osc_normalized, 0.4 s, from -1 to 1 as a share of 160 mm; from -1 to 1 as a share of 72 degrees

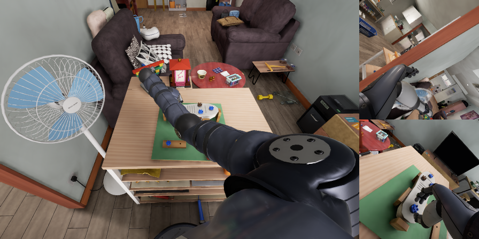R 613 -377 906, 0 0 -100, -49 -87 0, 28, tips 9 25 123, 25 67 125, 7 70 125, -10 43 56, -22 41 51. L 458 419 1293, 52 -84 13, -85 -52 3, 96, tips 15 12 123, 21 -106 124, 4 -106 125, -13 -107 122, -28 -104 102. Base. Head -37 49. Camera 112 -47 1467, 53 -40 -75, -60 -80 0

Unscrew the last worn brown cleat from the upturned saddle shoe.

[-0.174, -0.328, 0.139, 0.000, -0.001, -0.007, 0.33, 0.022, -0.001, 0.006, -0.006, -0.005, 0.006, 0.000, -0.001, 0.006, 0.001, -0.008, 0.037, -0.002, 0.000, 0.034, 0.000, 0.000, 0.000, 0.000, 0.000, 0.000, -1.00, 0.000, 0.000, 0.000, 0.000, 0.000, 0.000, 0.000, 0.000, 0.000, 0.000, 0.000, 0.000, 0.000, 0.000, 0.000, 0.000, 0.000, 0.000, 0.000, 0.000]
